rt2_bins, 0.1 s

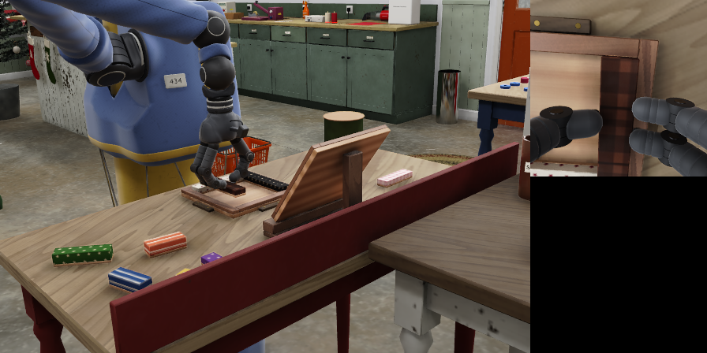R 639 -188 59, -1 1 -100, 9 -100 -1, 23, tips 0 -25 159, 15 21 160, -15 20 160. Base. Camera 1803 -878 524, -78 54 -32, 58 81 -4

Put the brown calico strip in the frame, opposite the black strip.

0 128 128 127 128 128 128 241 128 128 128 128 128 128 128 128 128 128 128 128
